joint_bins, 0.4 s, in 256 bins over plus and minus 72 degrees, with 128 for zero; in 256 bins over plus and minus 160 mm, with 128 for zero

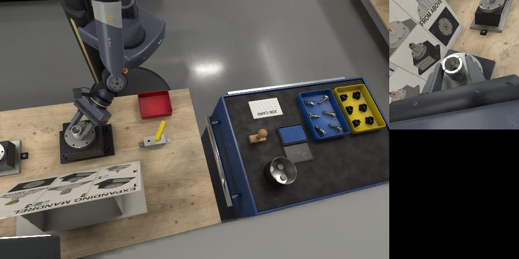R joints 55 37 110 -108 39 -39, 229 -476 129, -15 -83 -54, -98 17 0, 44. Torso joints 532. Base. Camera 631 -583 936, -9 39 -92, 84 52 14

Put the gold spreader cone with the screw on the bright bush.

127 126 129 131 128 126 116 128 128 128 128
